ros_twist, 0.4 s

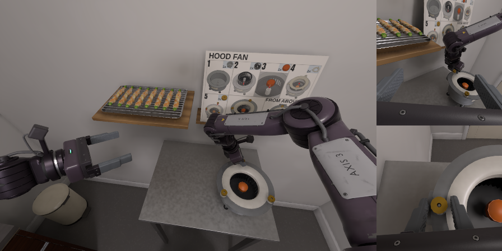R 531 -259 159, 0 -58 -82, -100 -1 1, 34. L 394 196 446, 56 -80 -22, -79 -60 14, 110. Base. Head 0 44. Camera 138 3 776, 72 0 -70, 0 -100 0

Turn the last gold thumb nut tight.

right_twist: {linear: {x: -0.003, y: -0.002, z: -0.002}, angular: {x: -0.01, y: 0.01, z: 1.12}}
right_gripper: {position: 0.034}
left_twist: {linear: {x: 0.000, y: 0.000, z: 0.000}, angular: {x: 0.00, y: 0.00, z: 0.00}}
left_gripper: {position: 0.110}
cmd_vel: {linear: {x: 0.000, y: 0.000}, angular: {z: 0.000}}
head: {pan: 0.00, tilt: 0.00}
